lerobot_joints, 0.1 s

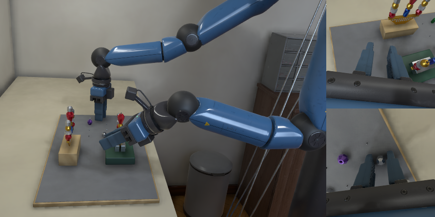R joints -2 46 33 0 -79 -168, 669 -195 25, 0 0 -100, -17 -98 0, 26. L joints 3 -5 109 17 -52 159, 581 186 121, 79 -20 -58, -24 -97 0, 28. Torso joints 690. Camera 474 943 514, -3 -93 -36, -100 0 9
{"right_j1.pos": -2.1, "right_j2.pos": 45.8, "right_j3.pos": 32.9, "right_j4.pos": -0.1, "right_j5.pos": -78.8, "right_j6.pos": -168.0, "right_grip.pos": 28, "left_j1.pos": 2.5, "left_j2.pos": -4.7, "left_j3.pos": 108.7, "left_j4.pos": 17.2, "left_j5.pos": -51.6, "left_j6.pos": 159.3, "left_grip.pos": 30, "t1.pos": 689.5}

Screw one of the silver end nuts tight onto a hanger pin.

{"right_j1.pos": -2.0, "right_j2.pos": 45.6, "right_j3.pos": 33.4, "right_j4.pos": -0.1, "right_j5.pos": -79.1, "right_j6.pos": -168.0, "right_grip.pos": 0, "left_j1.pos": 2.5, "left_j2.pos": -4.7, "left_j3.pos": 108.7, "left_j4.pos": 17.2, "left_j5.pos": -51.6, "left_j6.pos": 159.2, "left_grip.pos": 30, "t1.pos": 689.5}
